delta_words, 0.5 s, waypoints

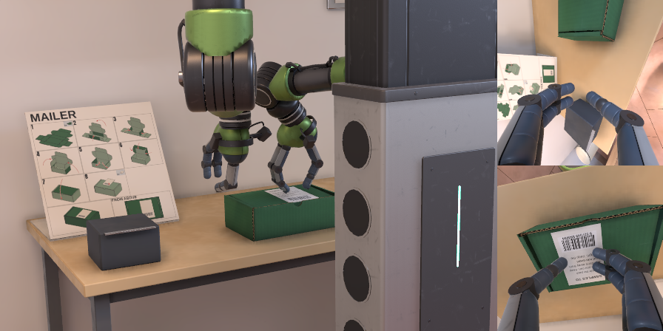R 92 392 1721, -5 99 9, -93 -1 -38, 36, tips 0 -28 146, 12 26 147, -12 25 146. L -73 340 1550, -30 77 57, 36 64 -68, 17, tips 0 18 145, 12 -17 146, -12 -17 147. Base. Camera 492, -1 20 98, 100 3 0

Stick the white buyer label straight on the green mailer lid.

R right 11 down 17 near 21 tipaway 2 tipleft 1t500500499i500499500m500500500 L right 1 near 1 tipaway 0 open 1t500500500i500500500m500501500 B500500500
